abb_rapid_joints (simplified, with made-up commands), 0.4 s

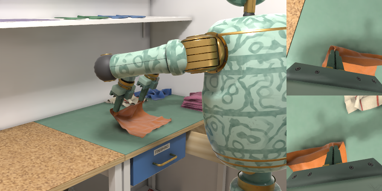R joints 86 6 -87 58 85 -78 62, 660 -18 895, 39 11 -92, 26 -96 0, 2. L joints 86 30 -91 88 83 -92 105, 603 170 888, 38 11 -92, 27 -96 -1, 2. Torso joints 307. Base. Camera -603 995 1312, 75 -61 -24, -63 -78 0
T_ROB_R: MoveAbsJ [85.6,6.2,-86.7,57.5,85.2,-77.8,62.1], v10, fine, tool0;
T_ROB_R: g_MoveTo 2.3;
T_ROB_L: MoveAbsJ [85.9,30.4,-91.2,88.0,83.2,-91.6,105.5], v10, fine, tool0;
T_ROB_L: g_MoveTo 2.0;
Set_torso [306.9];
Set_base [0.0,0.0,0.0];

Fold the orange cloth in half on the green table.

T_ROB_R: MoveAbsJ [84.5,-0.2,-85.1,44.1,84.5,-73.0,52.1], v150, fine, tool0;
T_ROB_R: g_MoveTo 3.9;
T_ROB_L: MoveAbsJ [85.2,29.2,-90.7,83.0,81.3,-89.4,102.6], v60, fine, tool0;
T_ROB_L: g_MoveTo 0.0;
Set_base [0.0,0.1,0.0];
